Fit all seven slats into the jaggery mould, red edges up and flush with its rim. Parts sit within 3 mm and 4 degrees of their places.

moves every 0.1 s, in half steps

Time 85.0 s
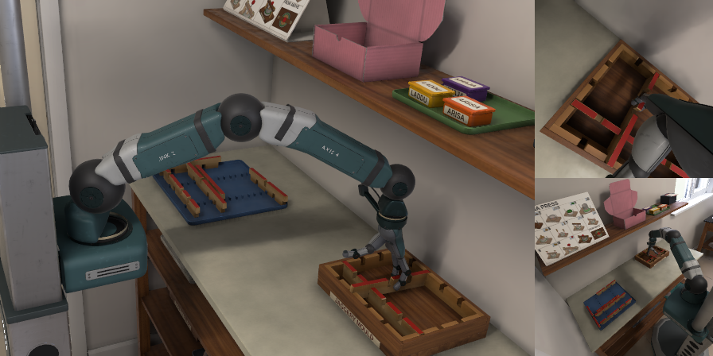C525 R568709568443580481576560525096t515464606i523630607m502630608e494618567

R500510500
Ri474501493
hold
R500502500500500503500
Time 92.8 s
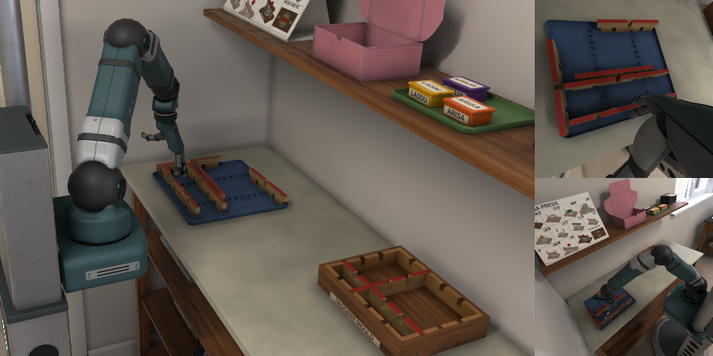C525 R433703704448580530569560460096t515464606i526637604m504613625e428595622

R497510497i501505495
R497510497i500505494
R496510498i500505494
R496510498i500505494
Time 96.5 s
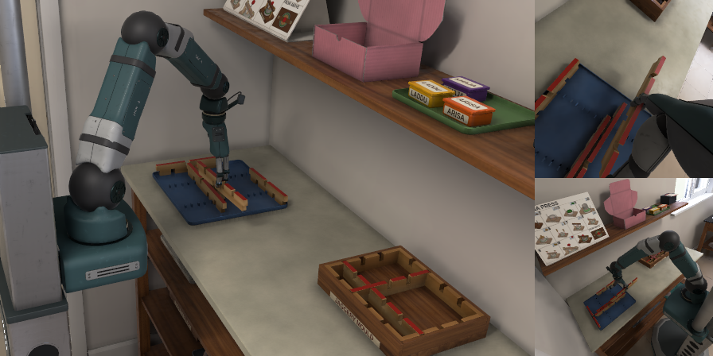C525 R478693683482580558524561424096t515464606i523627609m502633606e441587607

R605496410
R604496413i489509492m512489506
R606498411i489509492
R606498411i488509491m512488506
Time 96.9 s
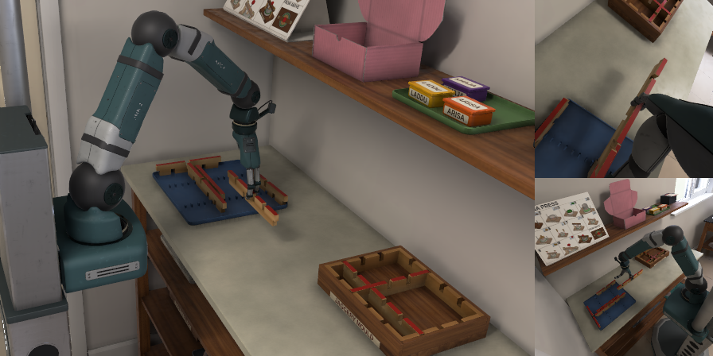C525 R499693665483579558525561425096t515464606i523628608m502632607e448586599

R606500411500500500500
R606500411m513488506
R606502411i487509491
R606500411500500497500m514487506
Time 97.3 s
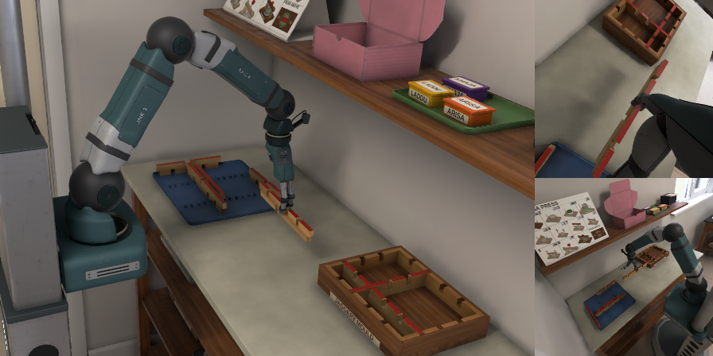C525 R521693647482580558525561424096t515464606i523629608m502632608e457588593

R606502411i486509491m514487505
R606502411i486508491
R607504410i485508491
R607504410m515488505
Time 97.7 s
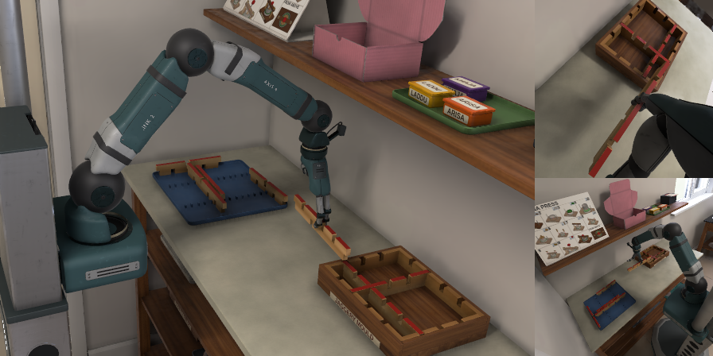C525 R542693629483580558526560425096t515464606i523630607m502630608e468592588

R606506411i484507491
R604506413500502497500
R606506411m516488505
R606506411i483507491
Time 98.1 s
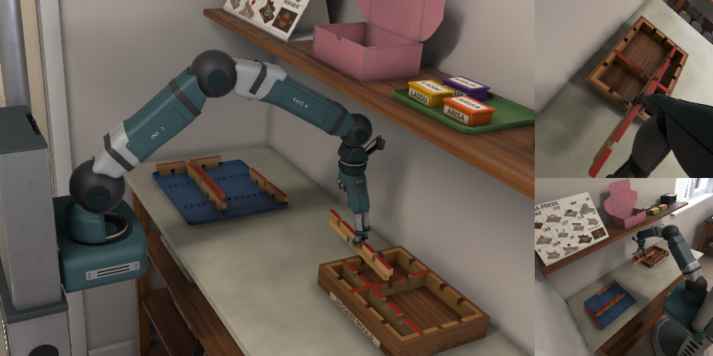C525 R564694611484580558526560424096t515464606i523630607m502630608e481602582

R604508413
R603510417500500497500m517488505
R591510424i482507491
R577508436
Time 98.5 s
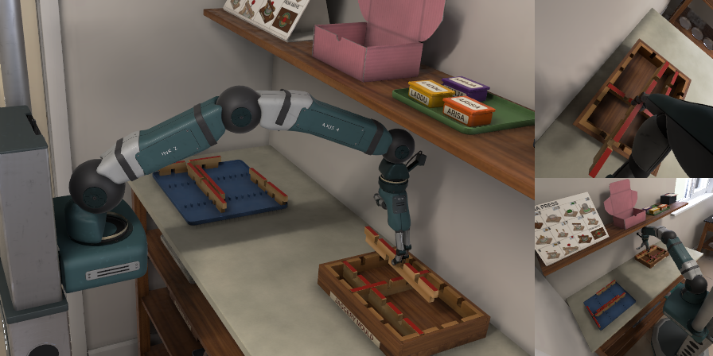C525 R584696593484580558527560424096t515464606i523630607m502630608e495619575

R556506454m518488505
R535506470500500497500i481507491
R515504487i481507490
R506500495i480506490
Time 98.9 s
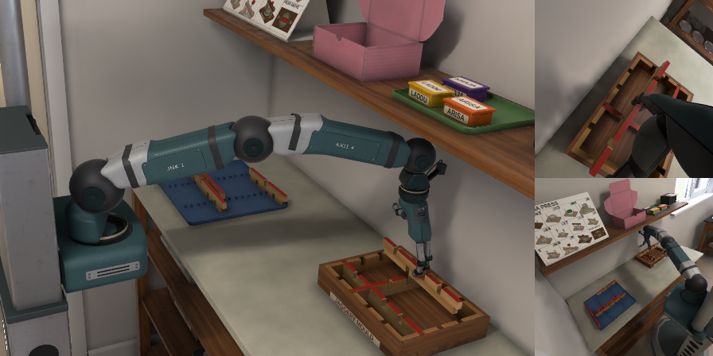C525 R593697586485580557527559424096t515464606i523630607m502631608e500632572

Rm519487504
hold
Ri479506491
Rm520488504
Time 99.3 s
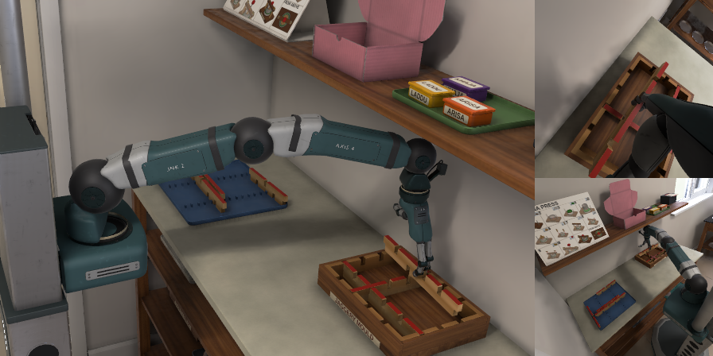C525 R593697586485580557527559424096t515464606i523629607m503630608e501632572

Ri478507490
hold
Rm521488504
R497502500500496500500i477506490
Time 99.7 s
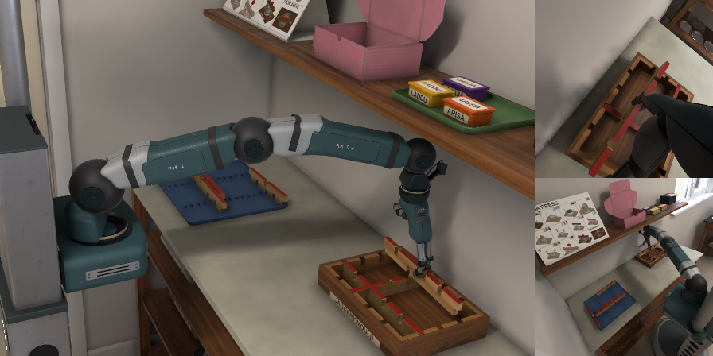C525 R593697586485580557527559424096t515464606i523630607m502630608e500632572

R495506497500490500500
R493508495500486500500
R495508497500490500500i476506490m522488504
R497510500i476505490
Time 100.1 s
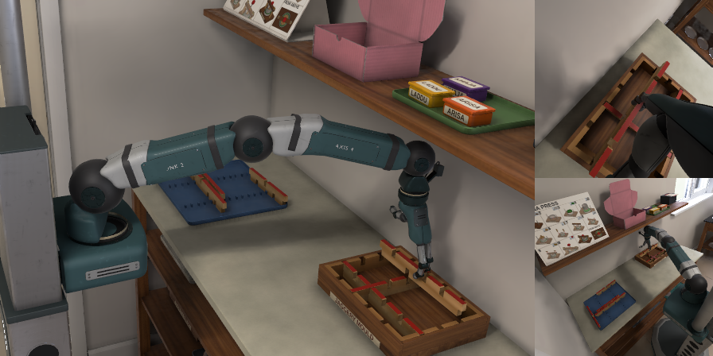C525 R592698586481581556532559426096t515464606i523630607m502630608e500631572

R498512501500498500500
R500512500i475505490m523487504
R500512500
R499512498i474505490
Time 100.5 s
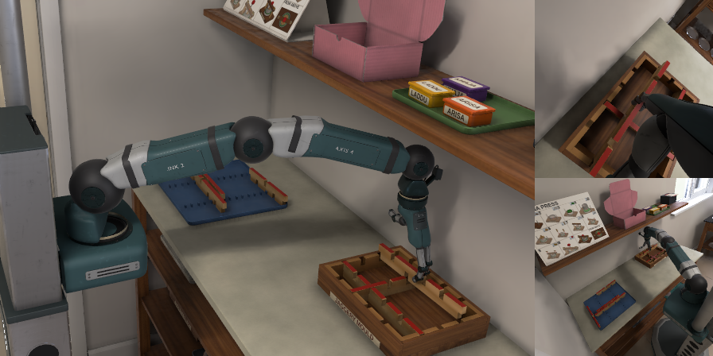C525 R592701586480581556533559426096t515464606i523630607m502631608e500632572

R499512498
R502510499i474504490
R500512500
R500512500
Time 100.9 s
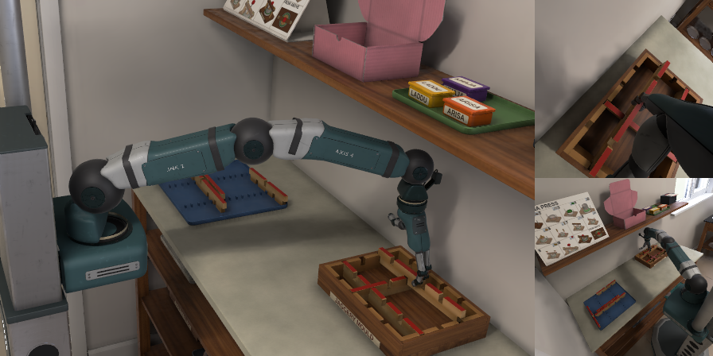C525 R592704586480581556533559426096t515464606i523630607m502631608e501632572

R500510500
R500510500
R500512500
R499512498
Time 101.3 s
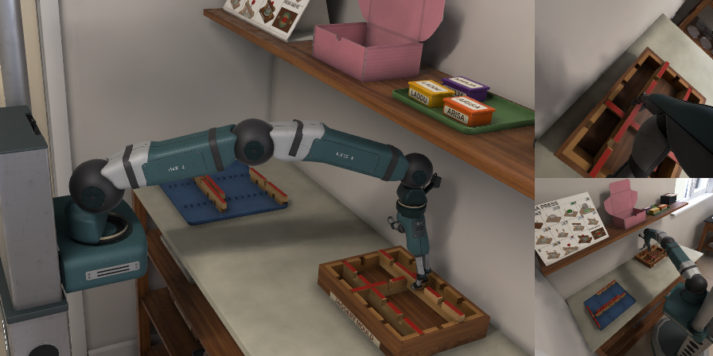C525 R592706586480581556533559426096t515464606i523630607m502630608e501633572

R499512498
R500512500
R500512500
R500510500
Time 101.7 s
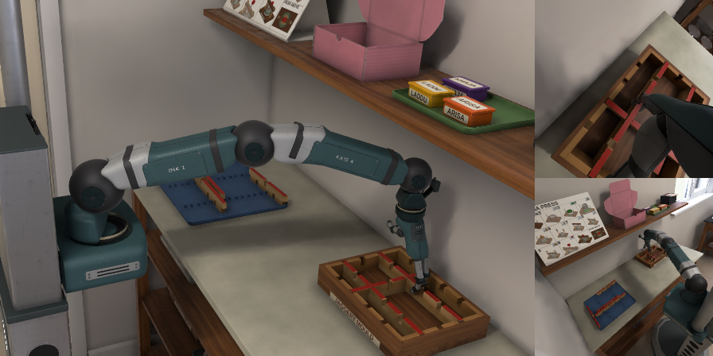C525 R591708586480581556533559426096t515464606i523630607m502630608e501634572

hold
hold
Ri494506493m506494507
Ri504511490m502495507
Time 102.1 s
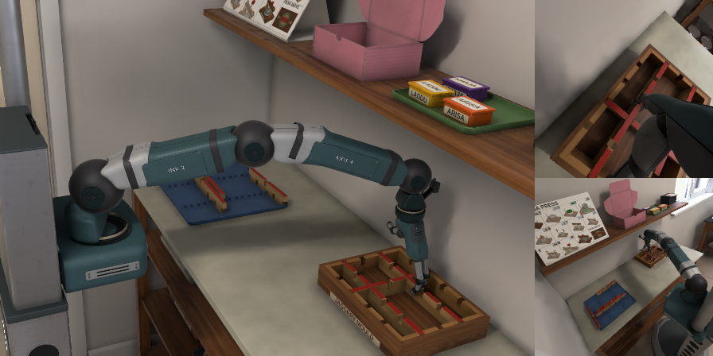C525 R591709586481581556534559426096t515464606i524630607m502630610e501634572

Ri506512489
Ri505512489
Ri502511487m502497503
Ri499509489m502497503
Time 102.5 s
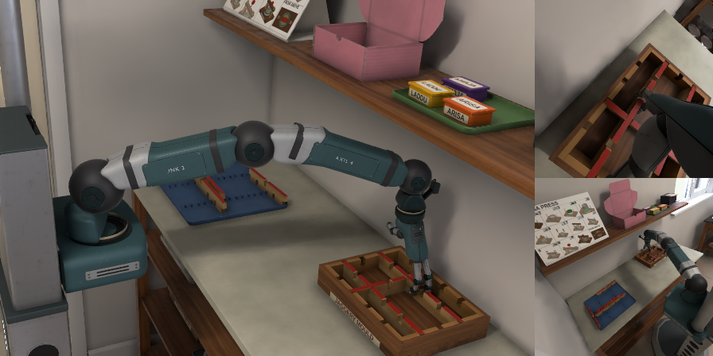C525 R591709586481581556533559426096t515464606i529646591m502626615e501634571

R501500502i497502498m502497504
Ri496496504m502497503
Ri494492509m502496504
Ri492491509
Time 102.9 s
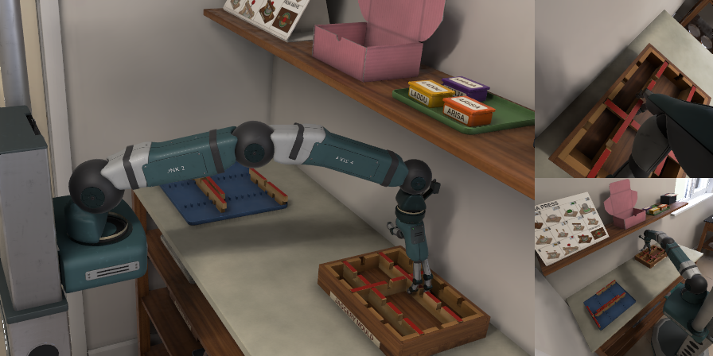C525 R591709586481581556533559426096t515464606i526644593m502625618e501634571

Ri495494506m502496504
Ri498497503m502496503
R497500503500496500500i500500501m502496503
R489502499500480500500i501502499m502496503
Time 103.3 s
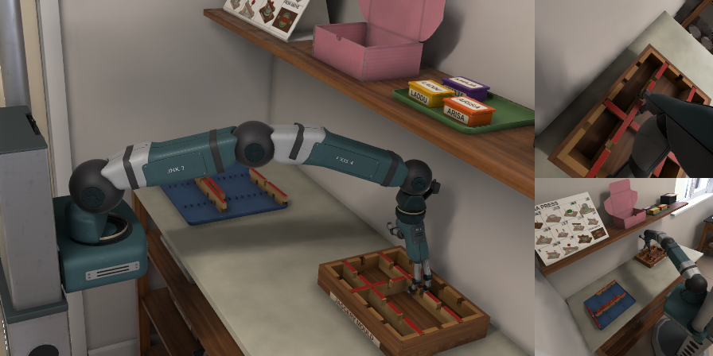C525 R591709585480581555535559427096t515464606i525642595m502622621e501634571

R479502494497460500500i502503497m502496503
R475502490497448500500i503504496m502496503
R477500486497446500500i503502497m502496503
R479498481497446500500i500499500
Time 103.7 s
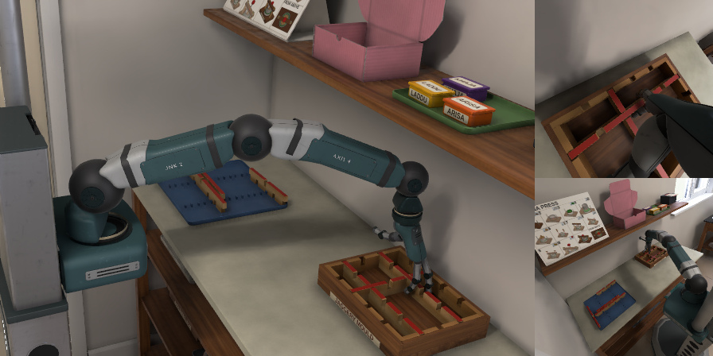C525 R586709583464582546555558440096t515464606i527646592m502619624e500630570

R480494480497448500500m502496503
R482486479497448500500m501497502
R483478480497452500500i499500501m501497503
R483468499498472501500i500500502m500497502
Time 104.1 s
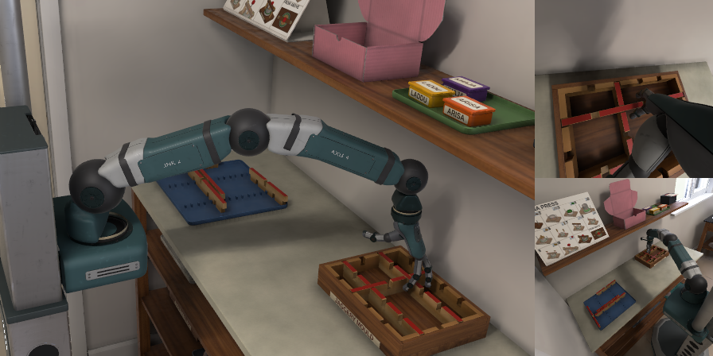C525 R582706578450582527574557465096t515464606i526644593m504614628e498626569

R483460526500494500500i500498504
R473458560500512500500i500498504
R461462586503522500500i500499502
R449470610503528500500
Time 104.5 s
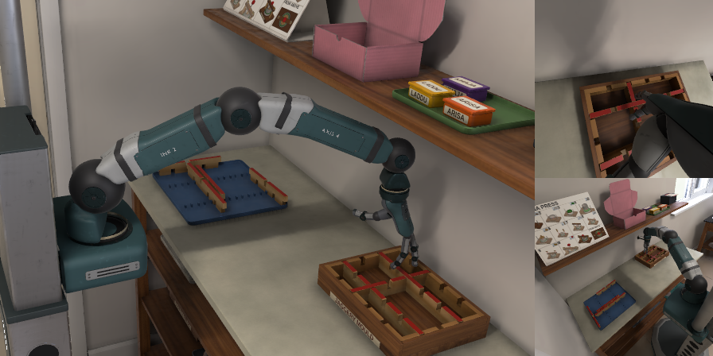C525 R577699588452582531572557460096t515464606i526643597m504613628e493617573

R444478622503532500500i500501500
R439486632503534500500
R439492634504534502500
R441496633504534502500
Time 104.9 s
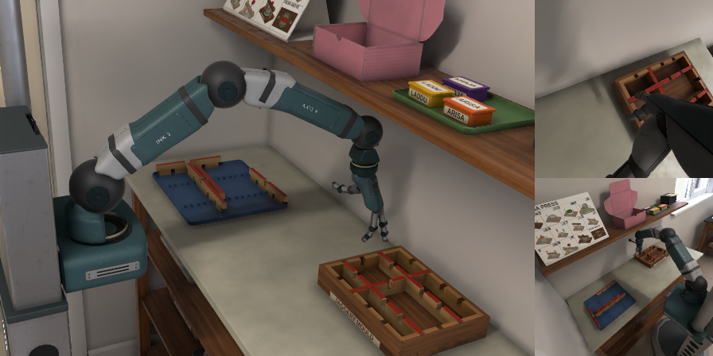C525 R565696615461581543561558446096t515464606i526644597m504612628e484606584

R443496633504534502500
R444496631504534502500
R444496631504534502500
R444498631504534502500
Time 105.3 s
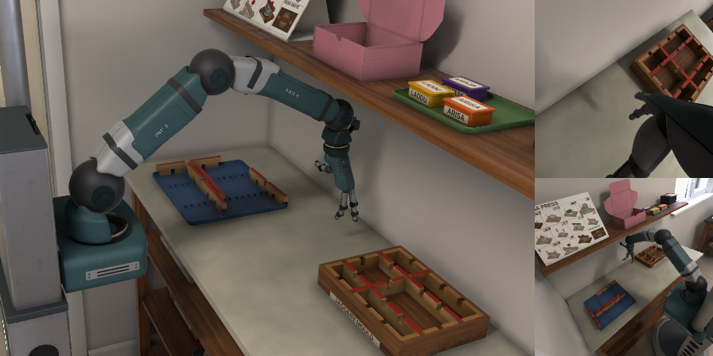C525 R553695642472580553546560434096t515464606i526644597m504612628e478603595

R445502629504534502500
R444506628503534503500
R445508626503534503500
R445512626504534502500
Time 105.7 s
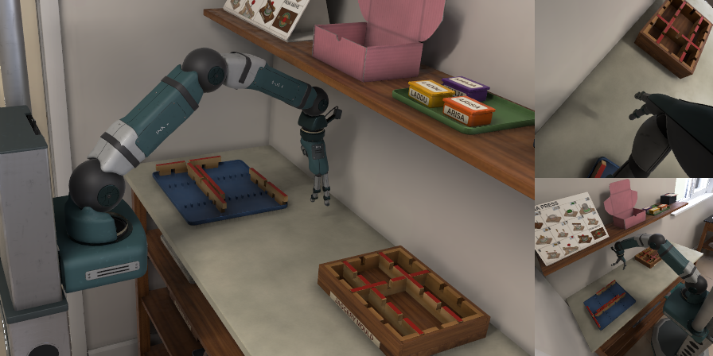C525 R541696672486579560525562425096t515464606i526644597m504612628e473606607

R445514624503536500500
R446516621504536502500
R446516621504534502500
R447514619504534502500
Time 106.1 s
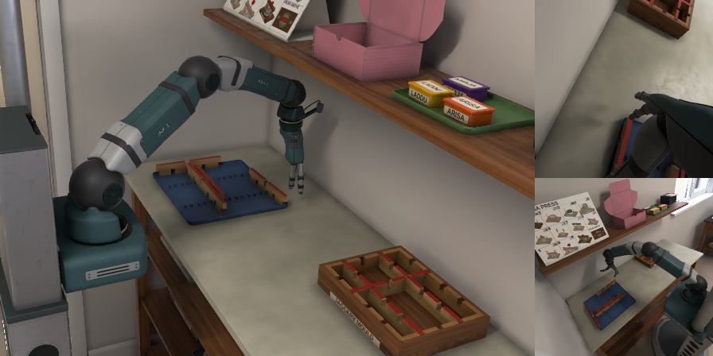C525 R530699697500577564506563423096t515464606i526644597m504612628e469614620

R449512615503532503500
R454512603503530503500
R459510588503526500500
R471506562503518500500
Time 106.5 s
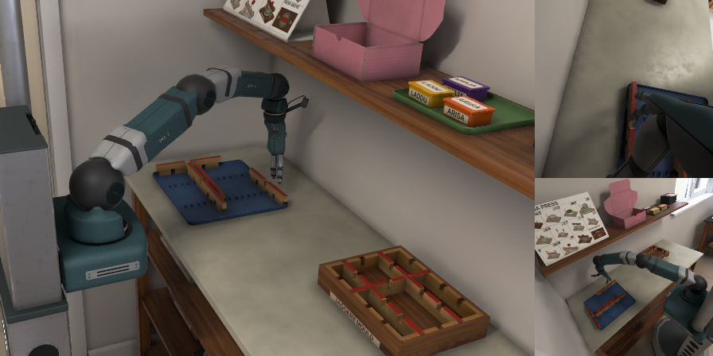C525 R522701715511577563491564424096t515464606i526644597m504612628e465629632

R481502540503510500500
R492502518
R497500505502502499500
R500498500
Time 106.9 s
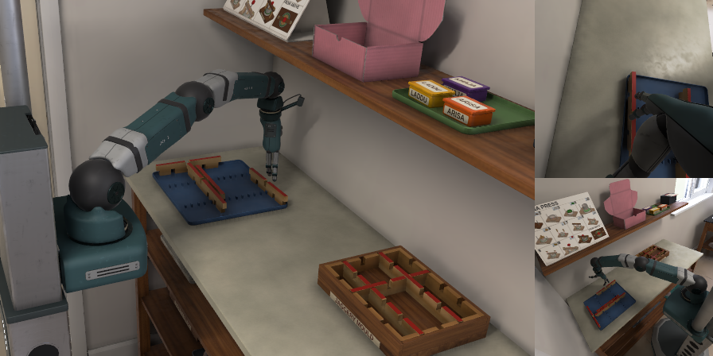C525 R520702721515576563487565425096t515464606i526644597m504612628e464634635

hold
Ri499494507m501510495
Ri498493508m501517493
Rm500517493
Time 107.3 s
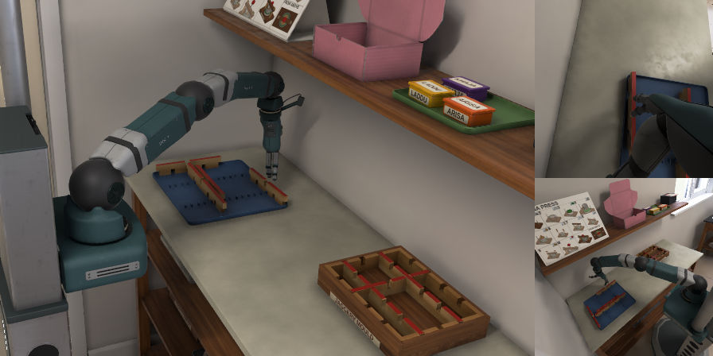C525 R520702721515576564487565425096t515464606i526640602m504621625e464634635

Ri498491508m500516491
Ri498490509m500516490
Ri499491508m500515489
R500500500i499492506m500513489
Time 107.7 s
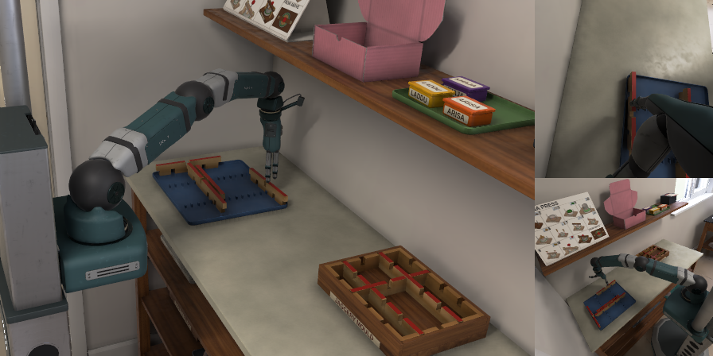C525 R520702721515576564487565425096t515464606i523628612m504644612e464634635

Ri499490507
Ri499490506
hold
hold
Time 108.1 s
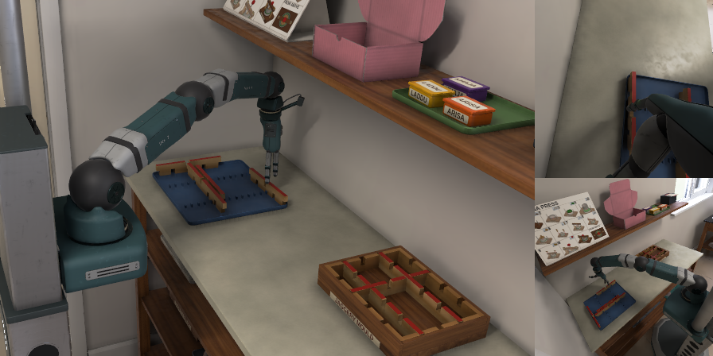C525 R520702721515576564487565425096t515464606i522617619m504649606e464634635

R500514500498500501500
R500528500
R498538501
R500538500
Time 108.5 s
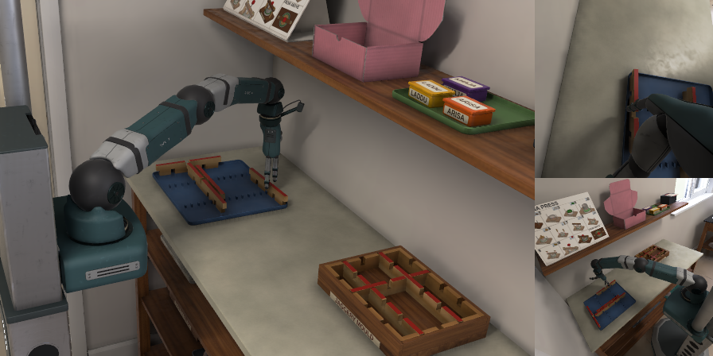C525 R520707721514576563487564425096t515464606i522616619m504650606e465636636

R499536498
R502528499
R500514500
hold
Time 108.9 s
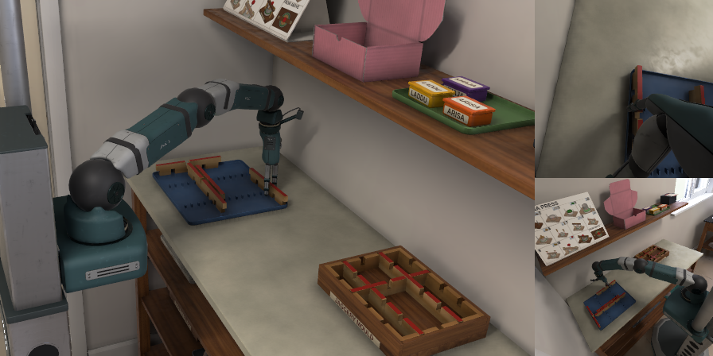C525 R520712721514576563487565425096t515464606i522616619m504650606e465638636

hold
hold
R493500501500484500500i499513488m500482504
R483500502499468498500m500481502
R477500501499462498500m500483501
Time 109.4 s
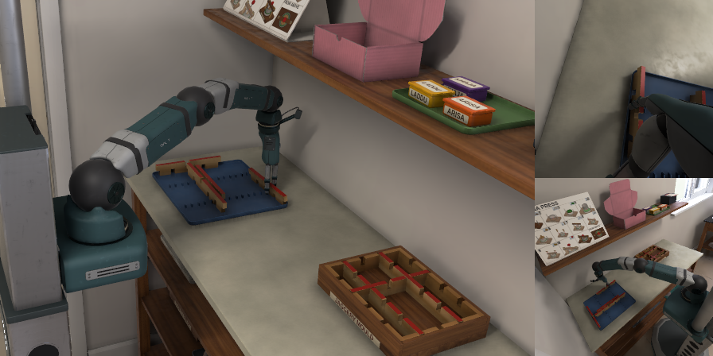C525 R519712721510576564492564424096t515464606i522622615m504641609e464637636

R477498501499462498500i499508493m501491499
R479500500499460498500i497507494
R480500499499460498500i497507494m504494501
R479500494499462498500i496506495
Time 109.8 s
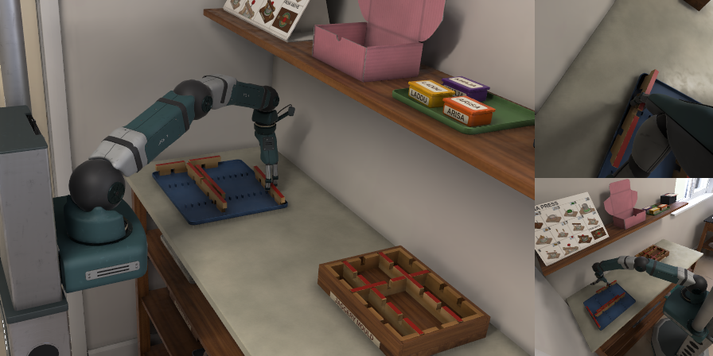C525 R513712721493577563515564424096t515464606i524628608m501632606e463633636

R479500494499464498500m505495503
R486496496499476498500i495504496
R496492498i494503496m506496503
R500482500i493503497m507496504
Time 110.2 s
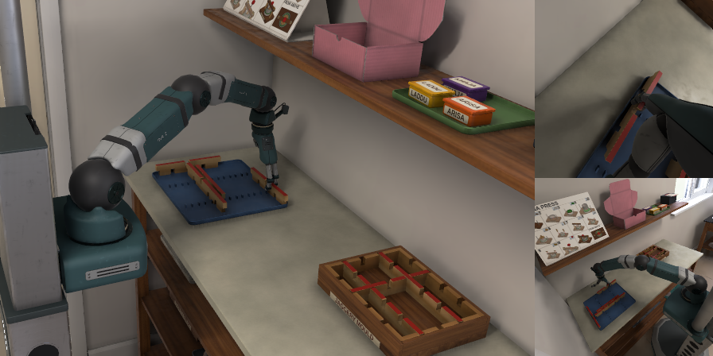C525 R510712720481578560531563429096t515464606i524630606m501631606e462630635

R500470500
R500456500i492503498m508496504
R500446497500500500500i492503497m508495503
R503440485500496500500i491503497m509495503
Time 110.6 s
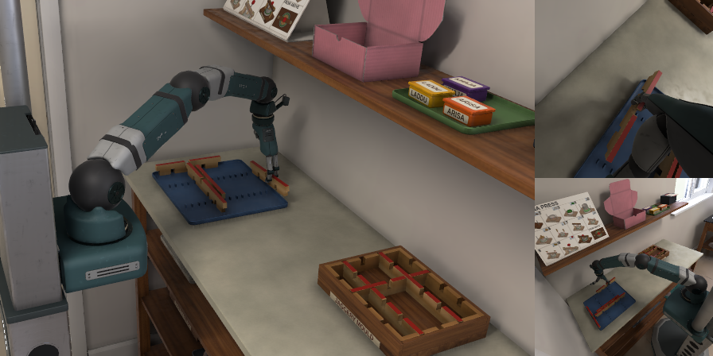C525 R510704720481578560530563428096t515464606i524630607m502631608e461626634

R504438468500490500500
R506444437499482498500i490503497m509495503
R508456411497474500500i489503497m510495503
R511472385497466500500
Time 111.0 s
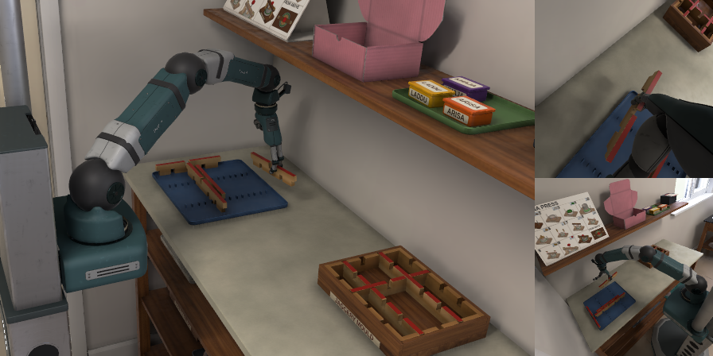C525 R510693708475578557539562432096t515464606i524630607m502631608e460612625

R515484368496460498500i488503496
R519490357496458498500m511495503
R522492357494458500500i487502496
R528494357494456500500m512494503
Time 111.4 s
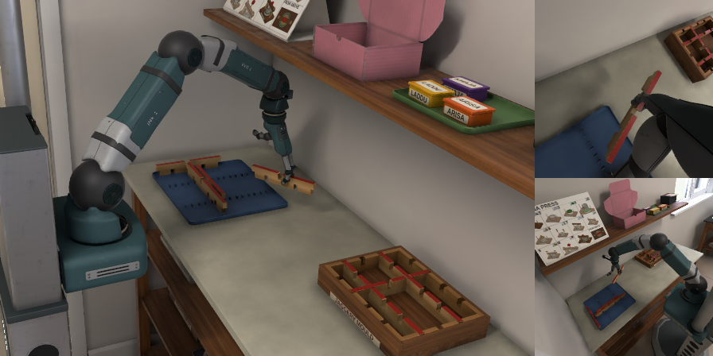C525 R513690684463579548556561443096t515464606i524630607m502631608e459597609

R533496358496456501500i486503496
R539498358496456501500
R544498361496456501500m513495503
R551500363496456501500i485503495m513495502
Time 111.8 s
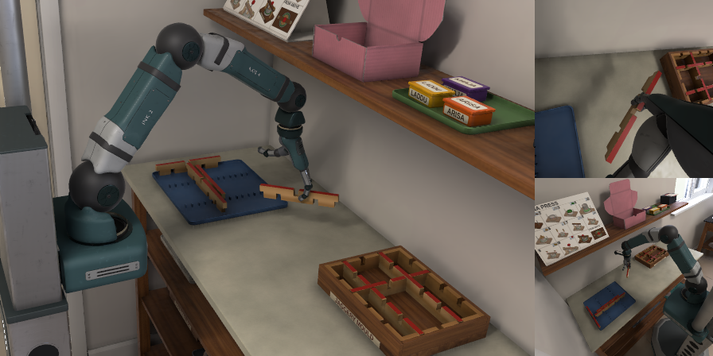C525 R520690654450581532571559461096t515464606i524629607m502630608e461591596

R557502364496458501500m514494502
R564504366498458501500i484503495
R571504368498456501500m515494502
R575506372498456501500i483503495
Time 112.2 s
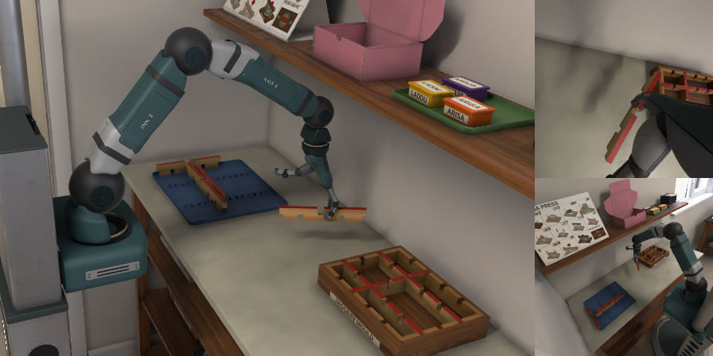C525 R534690622442581512579559486096t515464606i524629607m502630608e467591587

R580508373498456501500
R583510376498456501500i482503495m516494503
R584512380498458501500
R580512394500462500500i481502495
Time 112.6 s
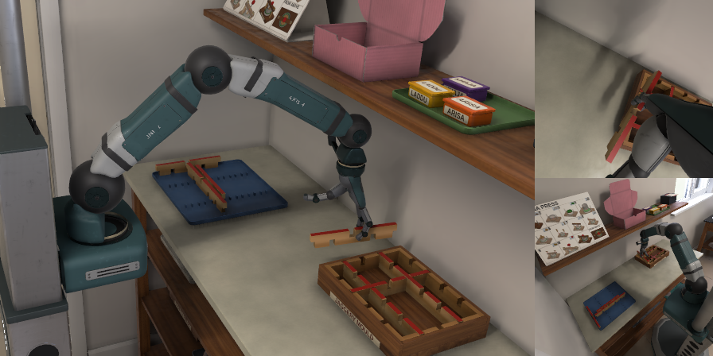C525 R548692599440580495580560507096t515464606i523630607m502631608e479599578

R570512410500468500500m517494503
R550510436500476500500i480502495
R533508458500484500500m518493502
R516504481
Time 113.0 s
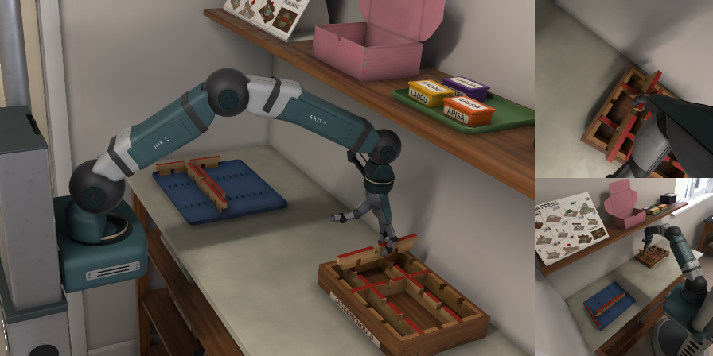C525 R561694582442579483576561523096t515464606i523630607m502631608e487608573

R505502493i479501494
hold
Ri478501494m519493502
Ri478502494
